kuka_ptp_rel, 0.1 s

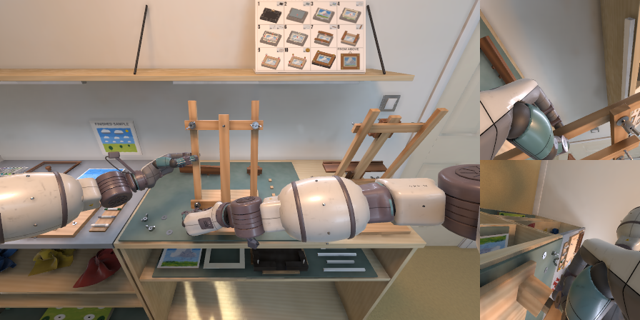R joints 108 33 -105 115 14 -26 -10, 700 143 958, 86 29 -42, -37 92 -14, 0, tips 30 54 100, 26 57 153, 8 54 93. L joints 110 62 -105 101 -127 -21 -42, 792 159 1120, 6 -98 20, -96 0 27, 1, tips 22 -44 153, 24 -74 155, 9 -56 79. Torso joints 461. Base. Head 0 30. Camera 217 0 1444, 87 0 -50, 0 -100 0

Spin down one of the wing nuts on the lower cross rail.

R: PTP_REL {A1 0.28, A2 -0.64, A3 0.08, A4 -0.31, A5 0.41, A6 -0.25, A7 0.05}
L: GRIP(0.0)
